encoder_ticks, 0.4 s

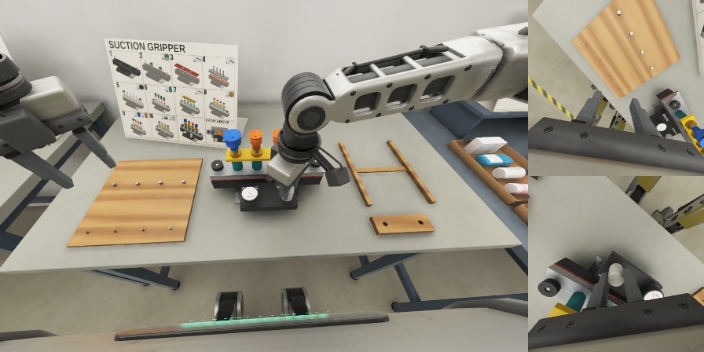R joints 100 30 -104 122 92 -78 -138, 337 -72 85, 2 0 -100, -75 66 -1, 26. L joints 122 73 -102 129 109 -99 97, 313 272 204, 0 0 -100, 64 -77 0, 51. Torso joints 383. Base. Head -3 52. Camera 115 -4 421, 61 -3 -79, -5 -100 0
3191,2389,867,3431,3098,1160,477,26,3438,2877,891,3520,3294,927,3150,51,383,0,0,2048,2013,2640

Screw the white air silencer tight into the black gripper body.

3189,2391,868,3432,3097,1160,590,16,3438,2877,891,3520,3294,927,3150,51,383,0,0,2048,2014,2640
